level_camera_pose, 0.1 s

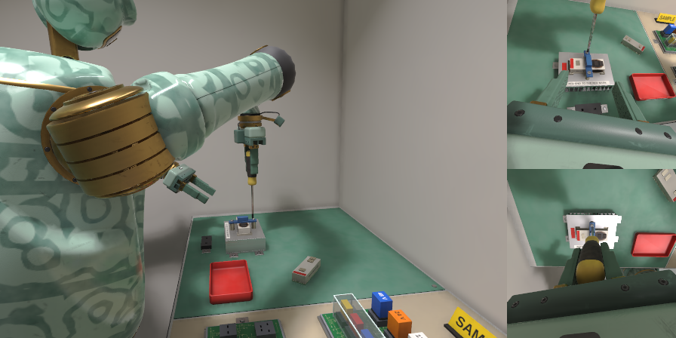R -10 166 854, 0 100 1, 36 1 -93, 29. L -142 241 856, 82 56 -10, -12 0 -99, 70. Base. Camera 388, -1 19 98, 100 3 0
R498542464500600501536501407029 L464560464582556490488500401070 B500500500

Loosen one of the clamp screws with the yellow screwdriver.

R498543464500600502576501435000 L465560464
